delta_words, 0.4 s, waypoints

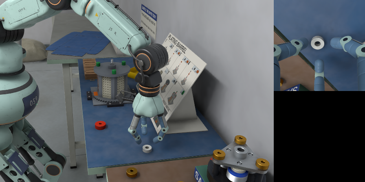R 45 508 755, 0 100 0, 78 0 62, 43, tips 0 -29 146, 26 15 147, -26 15 147. Base. Camera 556, 1 43 90, 100 -3 0

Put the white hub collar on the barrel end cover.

R right 3 down 15 near 5 ccw 1 open 1t500500500i500500500m500500500 B500500500
